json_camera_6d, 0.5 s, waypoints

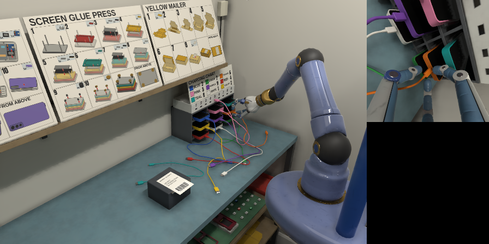R 278 -55 1606, -66 32 69, 24 -77 59, 28, tips 0 -22 147, 18 10 146, -20 11 147. Base. Camera 759, 0 -89 -45
{"arm": {"position": [0.278, -0.055, 1.606], "rotation": [-0.717, -0.548, -0.431, 0.240, -0.774, 0.586], "gripper": 0.028, "thumb": [0.000, -0.022, 0.147], "index": [0.018, 0.010, 0.146], "middle": [-0.020, 0.011, 0.147]}, "base": [0.000, 0.000, 0.000]}

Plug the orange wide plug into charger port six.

{"arm": {"position": [0.295, -0.050, 1.590], "rotation": [-0.718, -0.548, -0.429, 0.239, -0.773, 0.588], "gripper": 0.030, "thumb": [0.000, -0.022, 0.147], "index": [0.020, 0.012, 0.147], "middle": [-0.020, 0.011, 0.147]}, "base": [0.000, 0.000, 0.000]}
